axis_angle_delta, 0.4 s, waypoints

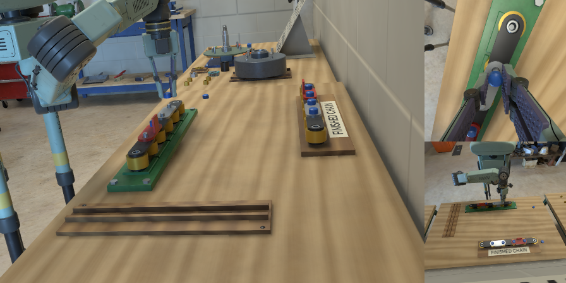R 496 91 109, 0 0 -100, 90 44 0, 19. Base. Camera 933 -1031 380, -26 90 -33, 96 25 -9

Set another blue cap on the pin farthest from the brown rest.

position: 0.0 0.0 -2.6; rotation: -0.78 0.40 0.48 0.3; gripper: 0.0
base: 0.0 0.0 0.0
